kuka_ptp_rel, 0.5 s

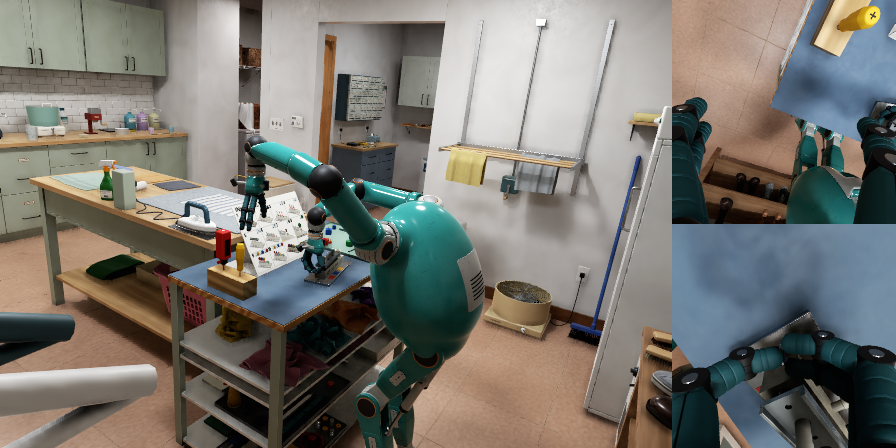R joints 118 25 -87 96 96 -78 111, 394 92 867, 0 0 -100, 97 -26 0, 0, tips 0 -9 129, 12 6 130, -12 8 130. L joints 24 136 7 90 -45 96 -58, 398 425 1156, 0 0 -100, 35 -94 1, 126, tips 0 75 145, 12 -74 147, -12 -74 147. Torso joints 421. Base. Camera -585 1471 1597, 52 -80 -29, -83 -56 7

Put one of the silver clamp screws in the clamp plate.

R: PTP_REL {A1 1.93, A2 1.16, A3 2.12, A4 0.45, A5 2.30, A6 -2.19, A7 -0.31}
R: SET_index({index_x 0.0, index_y -1.0, index_z -0.4})
R: SET_middle({middle_x 0.0, middle_y -1.1, middle_z 0.1})
L: PTP_REL {A1 0.14, A2 -0.03, A3 -0.06, A4 0.08, A5 -0.03, A6 0.02, A7 0.05}
